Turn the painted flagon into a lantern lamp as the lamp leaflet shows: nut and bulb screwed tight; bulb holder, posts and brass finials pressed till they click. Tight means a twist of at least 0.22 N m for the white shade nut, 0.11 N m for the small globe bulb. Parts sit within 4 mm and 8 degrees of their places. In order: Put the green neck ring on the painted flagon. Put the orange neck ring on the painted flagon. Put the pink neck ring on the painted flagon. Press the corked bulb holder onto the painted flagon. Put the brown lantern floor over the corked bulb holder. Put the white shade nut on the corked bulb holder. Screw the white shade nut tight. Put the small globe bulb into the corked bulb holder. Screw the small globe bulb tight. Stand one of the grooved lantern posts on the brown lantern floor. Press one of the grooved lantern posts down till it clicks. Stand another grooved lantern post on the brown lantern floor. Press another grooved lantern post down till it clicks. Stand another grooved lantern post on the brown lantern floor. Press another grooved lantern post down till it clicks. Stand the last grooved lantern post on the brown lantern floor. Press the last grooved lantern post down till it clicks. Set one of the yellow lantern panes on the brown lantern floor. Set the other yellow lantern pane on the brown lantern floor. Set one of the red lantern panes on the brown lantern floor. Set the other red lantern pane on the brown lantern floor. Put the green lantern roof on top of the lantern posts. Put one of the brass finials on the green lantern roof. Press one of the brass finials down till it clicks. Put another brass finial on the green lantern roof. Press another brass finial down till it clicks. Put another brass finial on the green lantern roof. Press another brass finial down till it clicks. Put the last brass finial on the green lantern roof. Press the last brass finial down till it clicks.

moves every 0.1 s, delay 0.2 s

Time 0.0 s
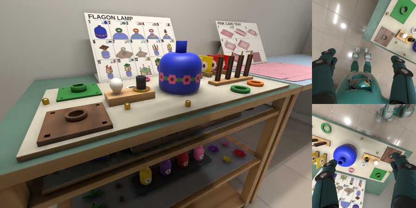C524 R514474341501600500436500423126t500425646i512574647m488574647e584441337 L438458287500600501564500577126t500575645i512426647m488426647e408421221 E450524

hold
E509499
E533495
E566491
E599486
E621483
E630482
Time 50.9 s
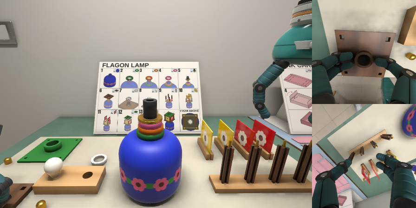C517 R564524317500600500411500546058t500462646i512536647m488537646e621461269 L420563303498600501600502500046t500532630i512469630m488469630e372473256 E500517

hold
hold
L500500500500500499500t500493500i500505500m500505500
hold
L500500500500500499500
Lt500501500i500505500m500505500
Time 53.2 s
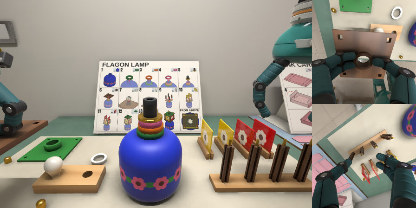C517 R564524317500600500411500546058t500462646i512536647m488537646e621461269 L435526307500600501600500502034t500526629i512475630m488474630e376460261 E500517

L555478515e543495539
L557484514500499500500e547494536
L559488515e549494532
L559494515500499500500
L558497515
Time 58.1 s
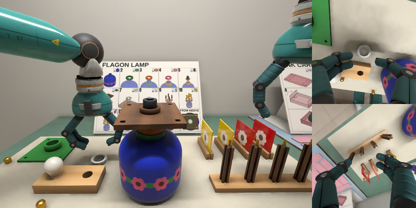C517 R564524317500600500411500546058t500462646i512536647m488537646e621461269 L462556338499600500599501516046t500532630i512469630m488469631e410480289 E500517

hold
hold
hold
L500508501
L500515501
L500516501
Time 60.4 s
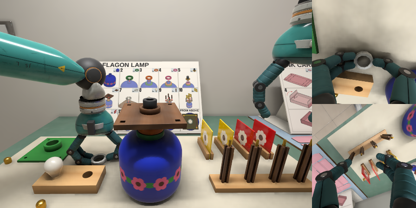C517 R564524317500600500411500546058t500462646i512536647m488537646e621461269 L462566338499600500599501516035t500526629i512475630m488474630e412486289 E500517

L502472500500480500500i500505499
L503466499499471500500t500494498m500506498
L504461498499465500500t500493498
L506458498500459500500i500506498m500507497
L508458497500455501500t500492497
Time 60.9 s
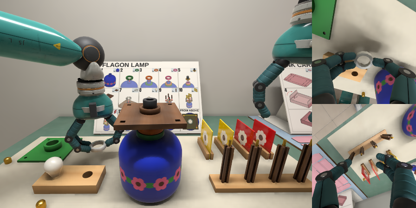C517 R564524317500600500411500546058t500462646i512536647m488537646e621461269 L463553338499600499591501542034t500526629i512476630m488475631e410480289 E500517

L510458496499452501500
L513459494499450500500
L516461493500448500500
L519463492500447500500e509478503
L524466490499447500500
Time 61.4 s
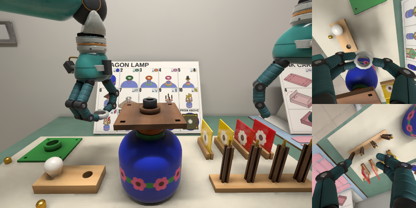C517 R564524317500600500411500546058t500462646i512536647m488537646e621461269 L468531336500600499529501596033t500526629i512476630m488475631e410469290 E500517

L528470488499448501500
L531476486499450501500
L534481485500452500500
L534491484500456500500
L533500484500459500500
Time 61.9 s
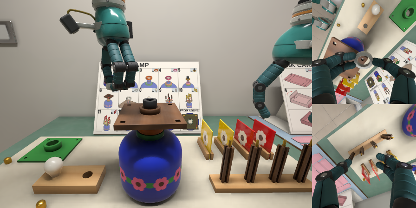C517 R564524317500600500411500546058t500462646i512536647m488537646e621461269 L481513330501600499437501578033t500526629i512476630m488475631e418459292 E500517

L526508488500464500500
L518513492500470500500
L509513496500481500500
L504509498500492500500
L501504500
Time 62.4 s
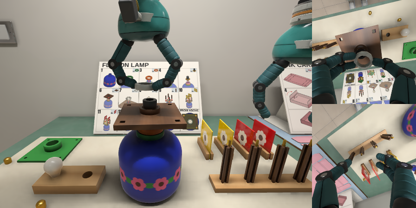C517 R564524317500600500411500546058t500462646i512536647m488537646e621461269 L496514323501600500402501518033t500526629i512476630m488475631e427458294 E500517

hold
L500501500500500499500
hold
hold
hold
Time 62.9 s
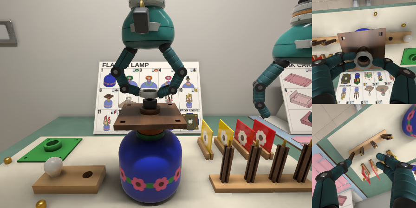C517 R564524317500600500411500546058t500462646i512536647m488537646e621461269 L498517323501600500401501511033t500526629i512476631m488475631e428459295 E500517

hold
L500501500
L500505500
L500508500
L500509499
L500508499t500493498m500508496
L500505500
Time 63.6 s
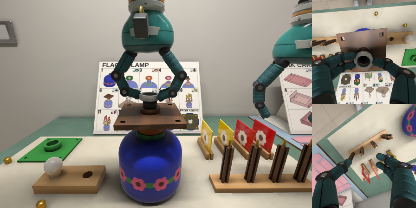C517 R564524317500600500411500546058t500462646i512536647m488537646e621461269 L498518323502600500401502511033t500526629i512476631m488475631e428460295 E500517

hold
hold
L500501499500522500500t500491497i500507497m500509496
L500501499500545500500t500490497i500508497m500510496
L500501499500554500500t500489496i500509497m500511495
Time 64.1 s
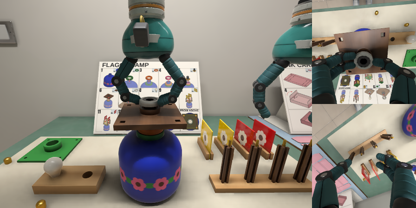C517 R564524317500600500411500546058t500462646i512536647m488537646e621461269 L498521323502600500401502511033t500526629i512476630m488475630e428461295 E500517

L500501499500554500500
L500501499500555500500
L500501499500555500500
L500501500500555500500
L500501500500555500500
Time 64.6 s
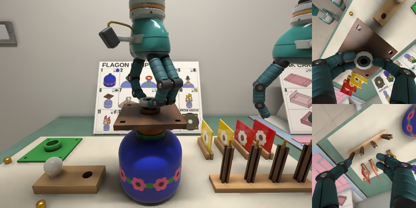C517 R564524317500600500411500546058t500462646i512536647m488537646e621461269 L498521323501600499449501586033t500526629i512476630m488475630e428463295 E500517

L500501499500555500500
L500501499500555500500
L501501499500554499500
L501501499500554499500
L501501499500555500500
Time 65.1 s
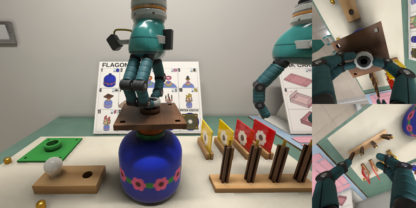C517 R564524317500600500411500546058t500462646i512536647m488537646e621461269 L498521323499600499546501589033t500526629i512476630m488475630e429464295 E500517

L501501499500555500500
L501501499500555500500
L501501499500554499500
L500501499500554499500
L500501498500554499500
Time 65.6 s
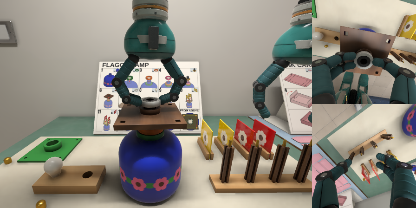C517 R564524317500600500411500546058t500462646i512536647m488537646e621461269 L498521323498600500600502508033t500526629i512476630m488475630e430465295 E500517

L500501498500555500500
L500501498500555500500
L500501498500554500500
L500501498499554500500
L500501498499555500500
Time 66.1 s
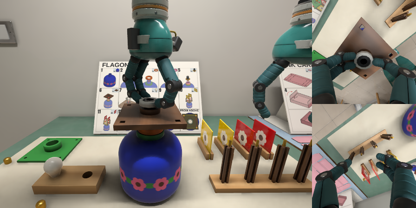C517 R564524317500600500411500546058t500462646i512536647m488537646e621461269 L498521323499600501559502419033t500526629i512476630m488475630e429466295 E500517

L500501499500555499500
L500501499500554499500
L500501499500554500500
L500501499499555500500
L500501499499551500500
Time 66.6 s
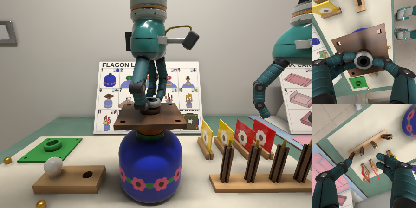C517 R564524317500600500411500546058t500462646i512536647m488537646e621461269 L498521323501600502463502407033t500526629i512476630m488475630e428467295 E500517

L500501499500532500500
hold
hold
hold
L500499498500498500500t500495499i500505499m500506498
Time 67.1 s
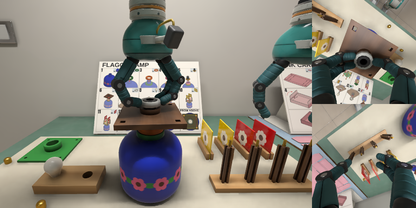C517 R564524317500600500411500546058t500462646i512536647m488537646e621461269 L498521323501600501412502452033t500526629i512476630m488475630e428467295 E500517

L501498498500493500500t500500499i500501500m500501500
L501498498499474500500t500502500i500499500m500499500e501494500
L501498498500454500500t500503500i500497500m500497500
L501498499500444501500t500503500i500496500
L500499500500442501500t500502500
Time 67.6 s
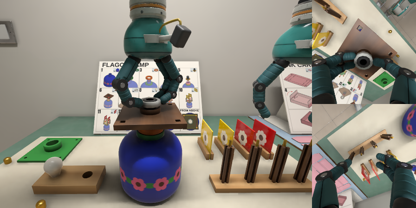C517 R564524317500600500411500546058t500462646i512536647m488537646e621461269 L498521322501600501428501431036t500528630i512475631m488473631e428466295 E500517

L500500501500442500500m500500499
L500500501500443500500
L500500500500443500500
L500500500500443500500
L500500501500443500500
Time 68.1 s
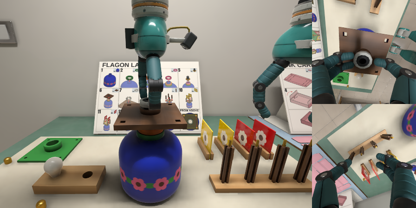C517 R564524317500600500411500546058t500462646i512536647m488537646e621461269 L498520322499600501526501403041t500530630i512471631m488471630e429465295 E500517

L500500501500443501500
L500500500500443501500
L500500500500443500500
L500500501500442500500
L499500501500443500500
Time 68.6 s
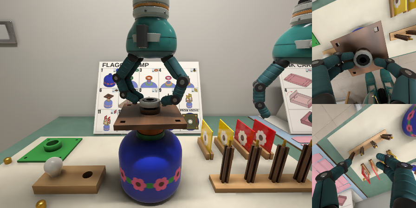C517 R564524317500600500411500546058t500462646i512536647m488537646e621461269 L498520322499600500597501476042t500530630i512471631m488471630e430465295 E500517

L499500500500443501500m500500501
L500500500500443501500
L500500500500443500500
L500500500500443500500e498495500
L499500500500442500500
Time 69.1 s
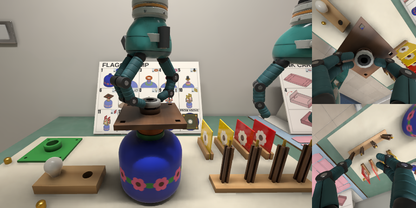C517 R564524317500600500411500546058t500462646i512536647m488537646e621461269 L498520323499600499568501573042t500530630i512471631m488471631e430464295 E500517

L499500500500443501500
L499500499500443500500
L500500499500443500500
L500500499500443500500
L500500499500446500500
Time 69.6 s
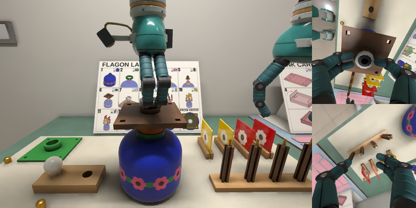C517 R564523317500600500411500546058t500462646i512536647m488537646e621461269 L498520322501600499469501595042t500530630i512471631m488471631e429462295 E500517

L500500500500466500500
hold
hold
hold
L500501500t500494500i500505500m500505500
